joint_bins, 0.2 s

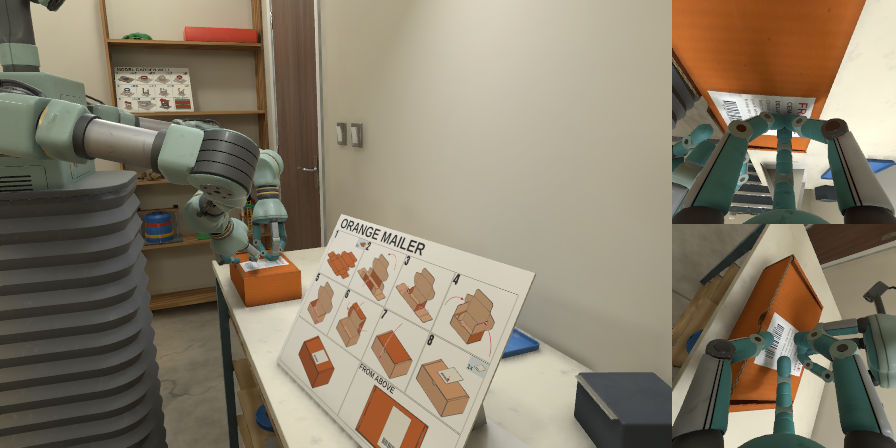R joints 80 23 -118 120 22 -44 135, 428 81 110, 34 70 -63, 85 6 52, 28, tips 0 -22 147, 19 11 147, -19 11 146. L joints 80 35 -99 95 -111 72 77, 505 107 90, -1 -29 -96, 79 59 -19, 0, tips 0 8 144, 6 -2 145, -5 -2 146. Torso joints 447. Base. Camera 355 -1090 451, 25 94 -23, 96 -27 -2

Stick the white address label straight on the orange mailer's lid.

136 131 125 128 134 137 124 51 128 128 128 128 128 128 128 128 128 131 129 128 130 130 130 119 0 128 128 128 128 128 128 128 128 128 128 128 128 128
